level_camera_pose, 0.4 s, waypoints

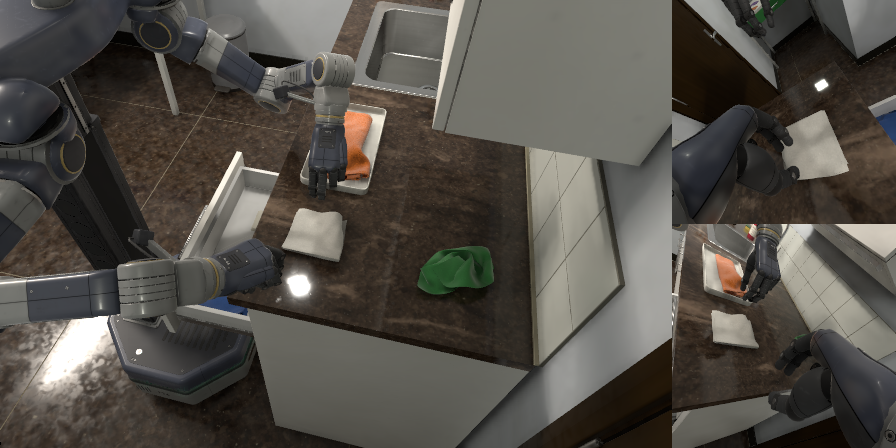R -106 683 418, 19 96 18, 71 -26 65, 29, tips 14 25 125, 24 69 126, 6 69 125, -10 40 66, -21 39 60. L -11 737 685, -1 100 -2, 6 3 100, 27, tips 15 -26 124, 24 -68 126, 6 -68 125, -10 -40 66, -22 -39 59. Base. Camera 1761, 3 79 62, 100 -3 0
R473671354519596518571474565029t500500500i500500500m500500500r500500500l500500500 L497684421499600498506503600027t500500500i500500500m500500500r500500500l500500500 B500500500

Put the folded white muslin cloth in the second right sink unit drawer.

R473671354519596518571474565030i500499500m500499500r500500499 L494700396501600505521495598026t500501500i500501500m500501500
